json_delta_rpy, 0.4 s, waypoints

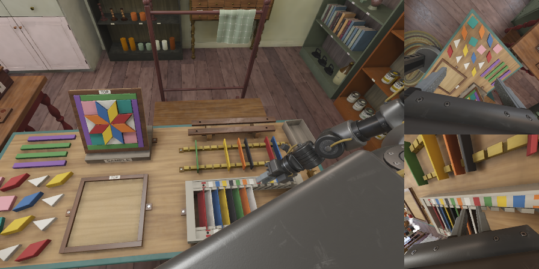R 309 -373 80, 20 46 -86, -33 -80 -50, 21. L 639 515 431, -2 -1 -100, 99 11 -2, 110. Camera 140 4 803, 52 -30 -80, -46 -89 3

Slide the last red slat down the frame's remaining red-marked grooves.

{"right": {"position": {"x": 103.9, "y": -134.9, "z": -4.9}, "rotation": {"roll": -25.6, "pitch": 10.0, "yaw": -2.4}, "grip": 0.20}, "left": {"position": {"x": 1.0, "y": 0.3, "z": -2.3}, "rotation": {"roll": 0.0, "pitch": 0.1, "yaw": 0.2}}}
